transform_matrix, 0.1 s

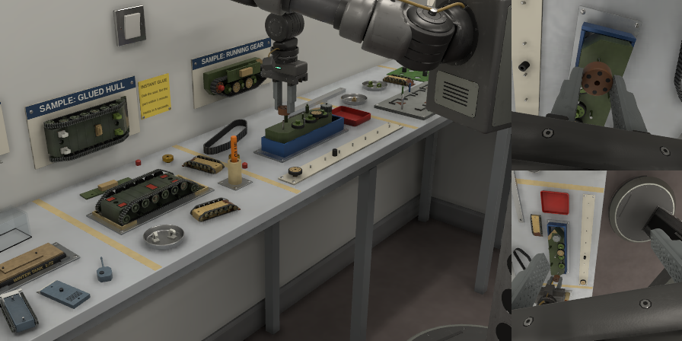R 456 -76 507, 0 0 -100, -79 -61 0, 110. L 475 326 128, 0 0 -100, 95 33 0, 31. Base. Camera -904 1157 694, 80 -43 -42, -48 -88 -2
right matrix: 0.612 -0.791 0.004 0.456 -0.791 -0.612 -0.001 -0.076 0.003 -0.002 -1.000 0.507; gripper: 0.110
left matrix: -0.326 0.945 0.000 0.475 0.945 0.326 -0.002 0.326 -0.002 0.000 -1.000 0.128; gripper: 0.031
base: 0.000 0.000 0.000

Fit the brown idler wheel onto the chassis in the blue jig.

right matrix: 0.612 -0.791 0.003 0.457 -0.791 -0.612 -0.001 -0.077 0.002 -0.002 -1.000 0.507
left matrix: -0.326 0.945 0.001 0.476 0.945 0.326 0.002 0.329 0.002 0.001 -1.000 0.120; gripper: 0.026
